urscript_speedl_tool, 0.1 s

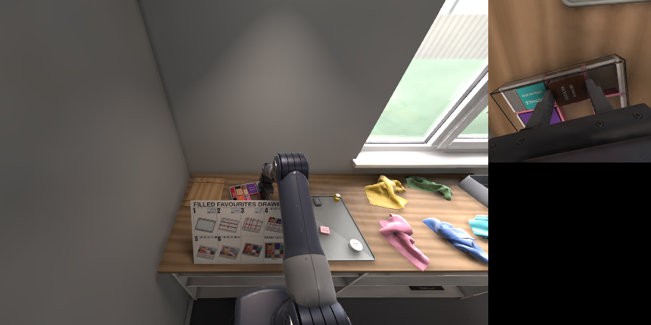R 124 787 640, -4 99 10, 25 11 -96, 52. Base. Camera 825, 0 64 77, 100 0 0

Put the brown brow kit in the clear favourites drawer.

speedl(in_tool([-0.002, -0.001, 0.006, 0.00, 0.00, 0.00]), a=5)
rq_move(158)
set_base([0.000, 0.000, 0.00])
